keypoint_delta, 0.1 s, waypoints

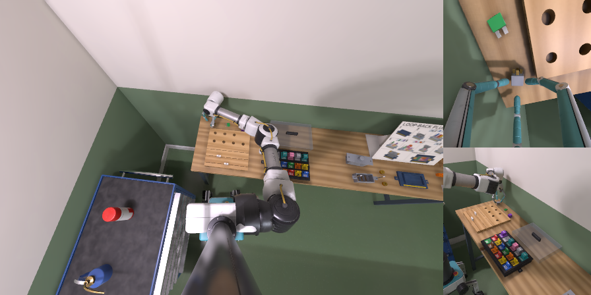R -85 1087 628, -16 98 6, -78 -9 -62, 43, tips 0 -28 200, 24 14 199, -24 14 199. Base. Camera 1113, 0 93 36, 100 0 0

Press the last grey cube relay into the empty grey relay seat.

R500510499496499498503500503t500500500i500500500m500500500 B500499500
